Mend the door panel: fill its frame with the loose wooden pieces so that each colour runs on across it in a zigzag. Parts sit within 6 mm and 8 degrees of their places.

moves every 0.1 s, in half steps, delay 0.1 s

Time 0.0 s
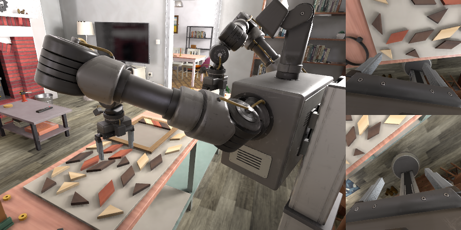C523 R547574453500600500571500570110e582493504 L454607409500600500571500570110e450519351

hold
R500496500 L500496500
R500488500e500490500 L500488500e500490500
R500478500e500478500 L500478500e500478500
R502466501e499464502 L502466501e499464502
R502456501e500456500 L502456501e500456500
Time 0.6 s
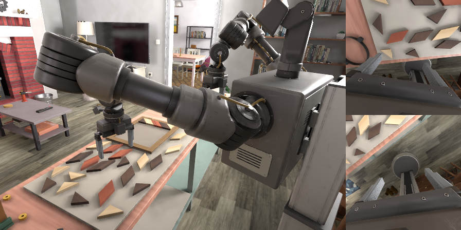C523 R547572453500600500571500570110e582491504 L454605409500600500571500570110e451517351

R500446500e503448499 L502444501e501450498
R500444500e505448498 L500444500e503448499
R500448500e503452499 L500448500e501452498
R502454501e500454500 L500454500e500454500
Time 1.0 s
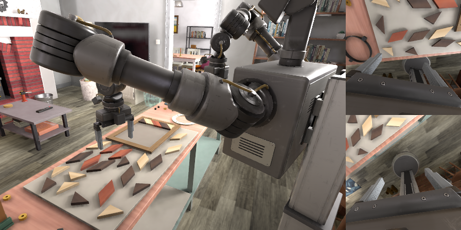C523 R547562453500600500571500570110e582481504 L454595410500600500571500570110e451508351

R500452500e500452500 L500452500e500452500
R500454500e500452500 L500454500e500452500
R500452500e500454500 L500452500e500454500
R503456499e497456501 L501456498e500456500
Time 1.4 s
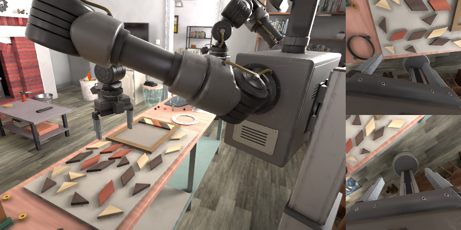C523 R547553453500600500571500570110e583472504 L454585410500600500571500570110e451499351

R500454500e500454500 L501454498e500454500
R500454500e500454500 L500454500e500454500
R500452500e500454500 L500452500e500454500
R502452501e500454500 L502452501e500454500
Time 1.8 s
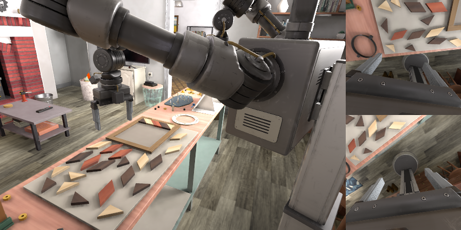C523 R547544453500600500571500570110e583463504 L454577409500600500571500570110e451490351

R502454501e500454500 L502454501e500454500
R500458500e500456500 L502458501e499456502
R500456500e500456500 L500456500e500456500
R500456500e500456500 L500456500e500456500
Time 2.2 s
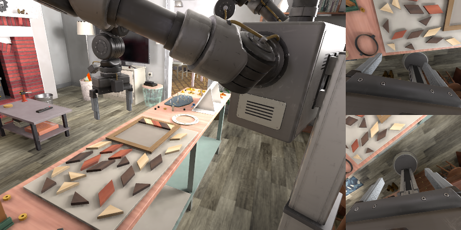C523 R547535453500600500571500570110e583454504 L454568410500600500571500570110e451481351

R500456500e500456500 L500456500e500456500
R500458500e498456499 L500456500e500456500
R500462500e496458500 L500460500e499458502
R500470500e493464502 L500470500e497462501
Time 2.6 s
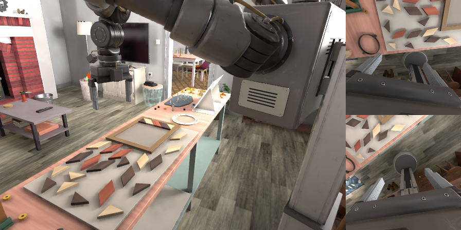C523 R547526453500600500571500570110e583445504 L454559409500600500571500570110e451472351

R502482501e495478502 L500482500e497476501
hold
R500498500 L500498500
hold
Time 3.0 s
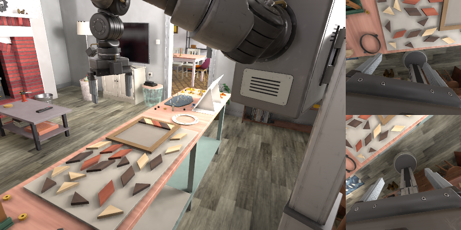C523 R547522453500600500571500570110e582441505 L454555409500600500571500570110e450467352

hold
hold
B500500498
B500500489
B500500474
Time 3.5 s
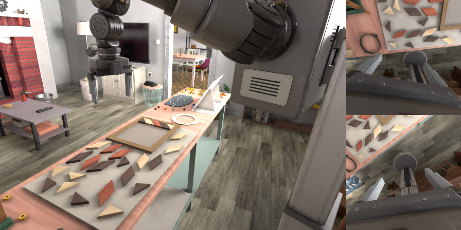C523 R547522453500600500571500570110e582441505 L454555409500600500571500570110e450467352

L502498505 B500500457
R504498506 B500500444
B500500435
B500500429
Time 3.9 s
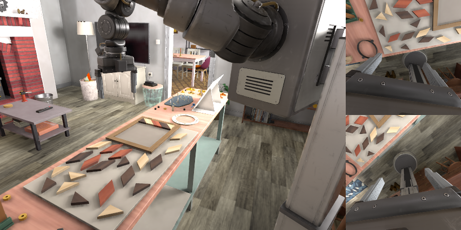C523 R554522458500600500579500562110e594441506 L457555425500600500579500562110e447467368

L502498501 B500500426
R501500496 B500500426
B500500432
B500500440
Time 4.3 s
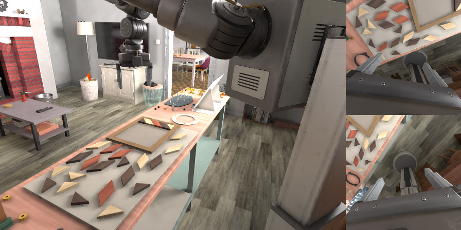C523 R569522466500600500590500544110e619440504 L467555455500600500590500544110e445467401

B500500449
B500500464
L499500497 B500500480
R494498498 B503500491
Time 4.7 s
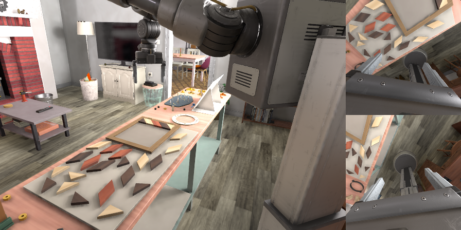C523 R581522470500600500596500530110e635441500 L479555474500600500595500530110e448467424

L494500493 B513500490
R496500500 B529500480
L498504510 B543499469
B553498460
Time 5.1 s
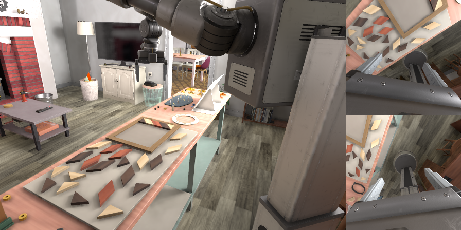C523 R582521473500600501597500526110e637440503 L479554481500600501596500526110e448467434

B558498457
R505502508 L505500508 B558498458
B550498463
B539499470
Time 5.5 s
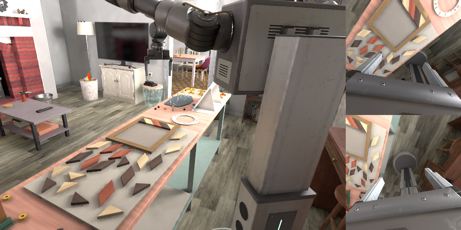C523 R587523501500600499599500514110e645441520 L486555521500600499599500514110e449467475

L499494485 B525499482
R499496487
L497496490
hold
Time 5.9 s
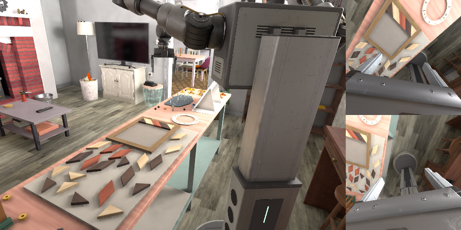C523 R591523512500600500600500508110e650441528 L491555538500600499600500508110e451467495

hold
hold
hold
hold
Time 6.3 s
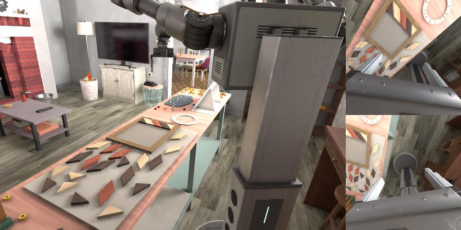C523 R590522510500600500600500508110e649440528 L491555536500600500600500509110e451467494

hold
hold
hold
hold
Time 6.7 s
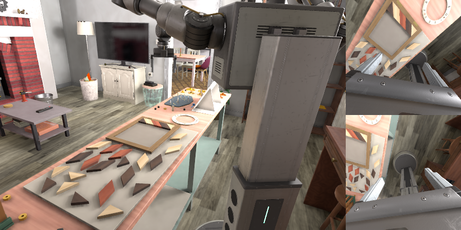C523 R590522511500600500600500508110e650441528 L491555537500600500600500509110e451467494

hold
L504502508502504501500
L507504515506510502500
L511508528510520502500e505514515
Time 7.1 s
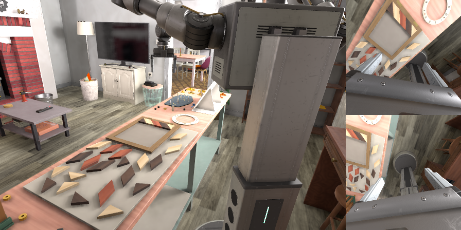C523 R590522511500600500600500508110e649441528 L491555537500600500600500508110e451467494

L518514543516530504500e506526524
L525518559521538506500e507534528
L533520572527546508500e511540534
L542520582533554510500e514548537
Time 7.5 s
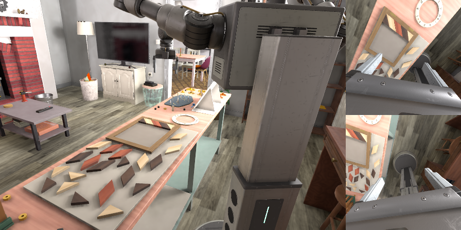C523 R590522510500600500600500508110e650441528 L494557544498599510599503490110e452471499

L550520589536560513500e513556539
L559518595540562517500e518566543
L563516599544564521500e522580544
L566512597547562524500e523586541
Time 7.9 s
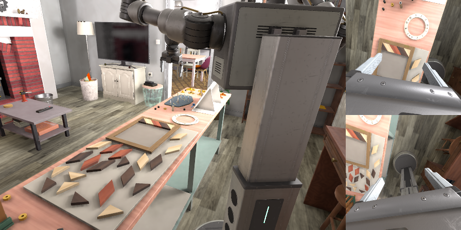C523 R590522511500600500600500508110e650440528 L503561562498594533588517455110e456482507

L565508595547558528500e523596536
L559504588548552533500e524606528
L548500578548544537500e525612518
L532500568545534540500e524614509
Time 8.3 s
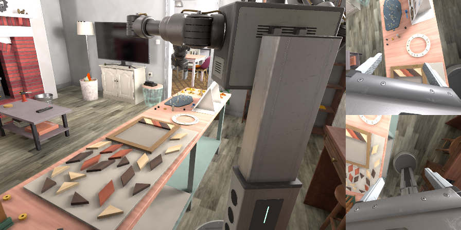C523 R590522511500600500600500508110e649440528 L516563580500580560559548435110e460499514

L516498555541524545500e527618502
L496502544535514549500e526614495
L479508528528504551500e526612486
L462514516519496552500e525610479
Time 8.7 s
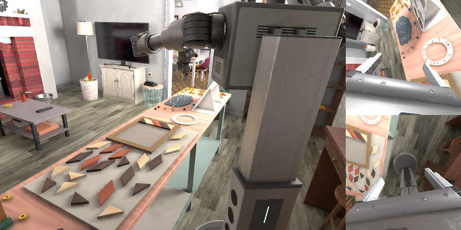C523 R590522511500600500600500508110e650440528 L519563591492561579529577443110e465521515

L449518500511490551500e524604471
L440522488504486551500e523594466
L436526478497484548500e520584465
L438528472493484542500e522570465
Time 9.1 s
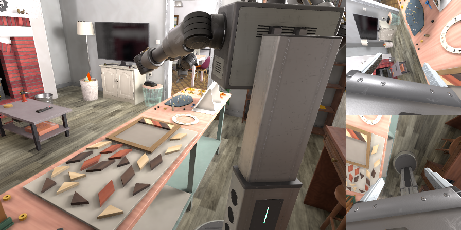C523 R590522511500600500600500508110e649440528 L510567593470548583502587451110e470541510

L444526468489484536500e516560468
L450524468488484532500e515550471
L461520473489486524500
L472514479492490516500
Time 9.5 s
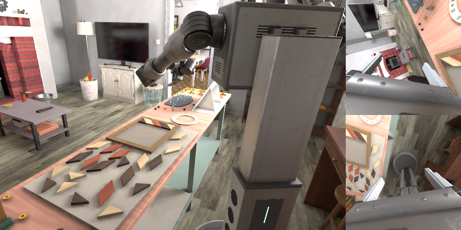C523 R590522511500600500600500508110e650440528 L499572587450543575486582444110e474553504

L483508487495494509500
hold
L501502498499500502500
hold
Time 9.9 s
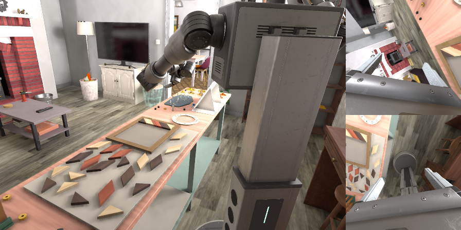C523 R590522511500600500600500508110e649440528 L495574584444542571483578440110e475557501

hold
hold
hold
L503502499499500497500
L509504499498500493500
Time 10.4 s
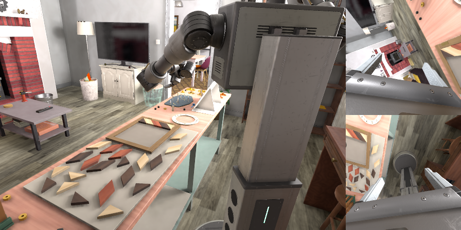C523 R590522511500600500600500508110e649440528 L495574584444542571482578440110e475557501

L516510497496500488500
L519512494494498483500
L521518491493498480500
L518520487492498476500
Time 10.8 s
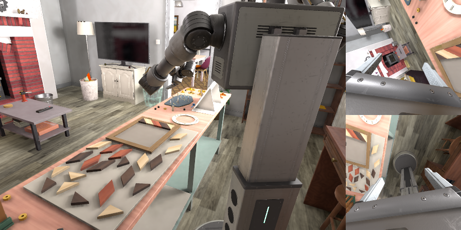C523 R590522511500600500600500508110e649440528 L498576584447550569490577437110e478561499

L513524483491498473500e533550463
L503528480490496469500e539558453
L493534474490494469500e542560445
L478540466491492467500e547560438
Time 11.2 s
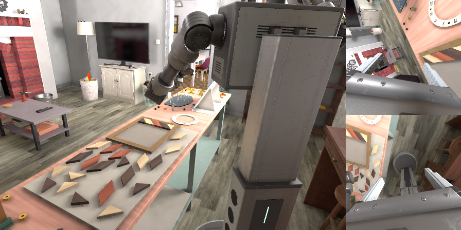C523 R590522511500600500600500508110e649440528 L500581580457563564506573432110e485571492

L463546456490488469500e550558429
L445552443492486469500e551556421
L430560431491482473500e551552416
L416566415492480476500e551546410
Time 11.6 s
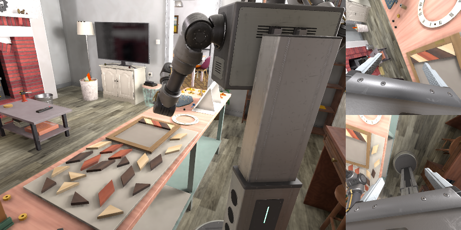C523 R590522511500600500600500508110e650441528 L492591571467575557526565429110e495583479

L409572402493478480500e549540409
L405572388493476485500e545532408
L408570380489476489500e541524413
L413566373488476493500
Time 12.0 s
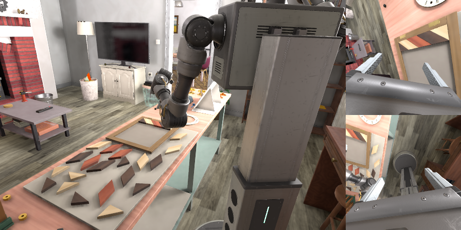C523 R590522511500600500600500508110e650441528 L475605552470583548545556431110e507592462

L421560374489478496500
L433548383490480498500
L445536401491484501500
L459526421493488502500
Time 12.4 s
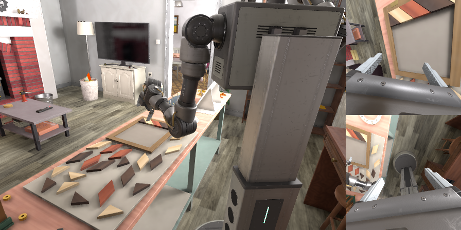C523 R590522511500600500600500508110e650440528 L460616528467587537556550434110e516594449

L474518445496492500500e505502463
L487508472
L495502490497498501500
hold
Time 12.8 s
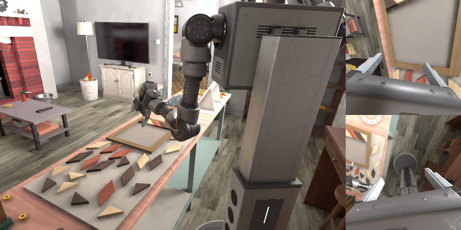C523 R590522511500600500600500508110e650440528 L456619518466588534559548435110e519595442

hold
hold
hold
L493504489499496497500
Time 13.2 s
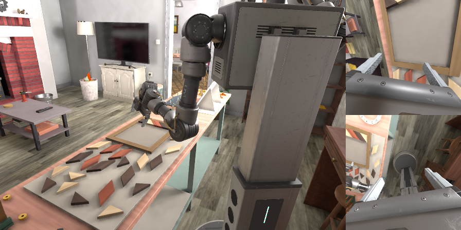C523 R590522511500600500600500508110e649440528 L455619518465588533559548435110e517595441

L475512465493488495500
L453526427488476491500
L438542387482466485500e507500498
L441556350479456475500e515502499
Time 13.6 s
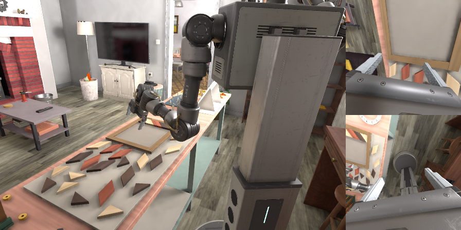C523 R590522511500600500600500508110e649440528 L449623509465591525567542439110e518595442

L458564326478452466500e517502500
L485566319482452463500e516500497
L512562331486456463500e517500496
L529554359490462464500e515500495
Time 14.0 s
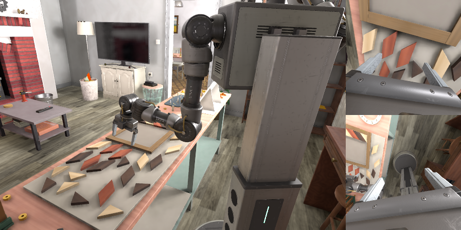C523 R590522511500600500600500508110e650440528 L443635476483598505590518460110e522595444

L535540396494472470500e510500495
L526524435496482482500e507500494
L514510469e503500493
Le500500494
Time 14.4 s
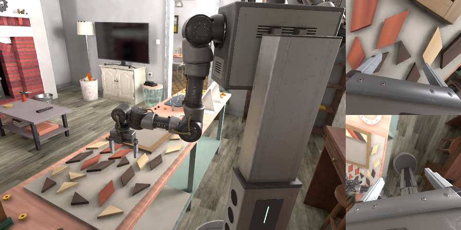C523 R590522511500600500600500508110e650440528 L448642458500600500597501476110e525595444

L501500498
L500500500500500500500
hold
L500500500501500498460
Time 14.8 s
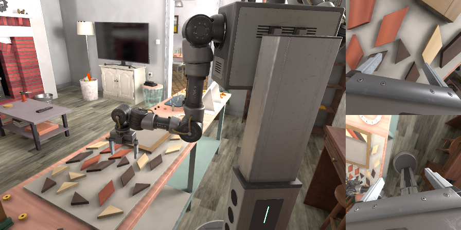C523 R590522511500600500600500508110e650440528 L449642458500600500597500476110e525595443

L501502503501500498460
L501506503500500500460
L502512505500500500469
L503516503
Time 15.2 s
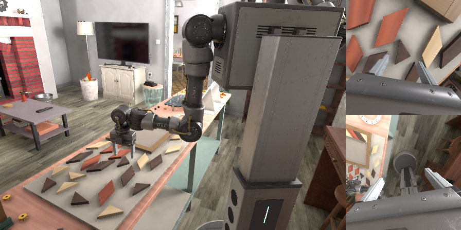C523 R590522511500600500600500508110e649440528 L449643458500600500597500476068e525595444

L503522503
L501526503
L501530503
L500528500
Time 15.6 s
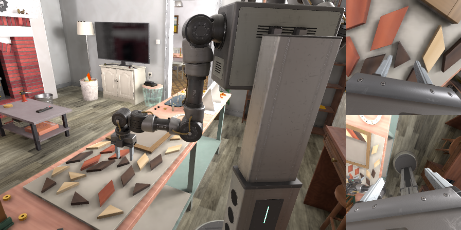C523 R590522511500600500600500508110e649440528 L449648459501600500597499476059e525595444

L500526500
L500520500
L500512500
L500504500500500500480
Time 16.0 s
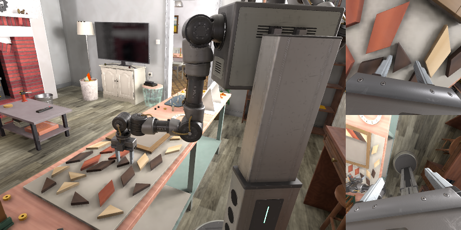C523 R590522511500600500600500508110e650440528 L449652459501600500597499476059e525595444

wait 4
L500500500500500500495
hold
hold
hold
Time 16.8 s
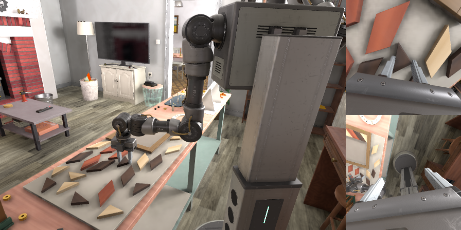C523 R590522511500600500600500508110e650440528 L449653459501600500597499476043e525595444

L500496500
L501488498e504500508
L502478501
L501466503500498500500
L500460513500492500500
